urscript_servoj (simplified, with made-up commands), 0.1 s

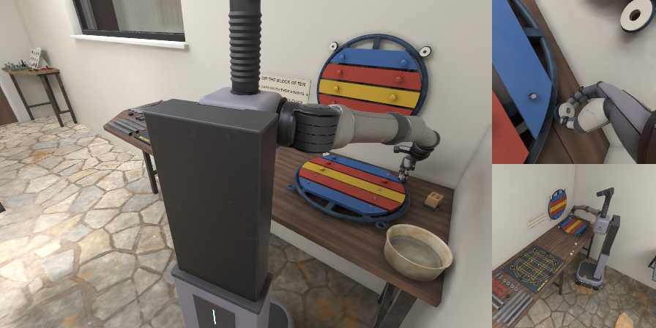R joints 83 44 37 23 -16 -44 -42, 570 -486 42, -19 0 -98, 98 0 -19, 22, tips 12 22 104, 20 57 105, 6 57 105, -8 36 46. Torso joints 832. Base. Camera -454 -229 594, 78 35 -51, 41 -91 0
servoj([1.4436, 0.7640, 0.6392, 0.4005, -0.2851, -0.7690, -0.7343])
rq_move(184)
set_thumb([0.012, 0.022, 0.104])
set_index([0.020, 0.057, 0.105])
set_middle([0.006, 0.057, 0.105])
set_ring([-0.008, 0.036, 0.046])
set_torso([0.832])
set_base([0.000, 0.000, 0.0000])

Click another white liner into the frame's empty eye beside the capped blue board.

servoj([1.5255, 0.8634, 0.6453, 0.6143, -0.2959, -0.5967, -0.7724])
rq_move(231)
set_thumb([0.014, 0.040, 0.099])
set_index([0.019, 0.048, 0.102])
set_middle([0.005, 0.049, 0.102])
set_ring([-0.008, 0.036, 0.047])
set_base([0.000, 0.000, -0.0002])
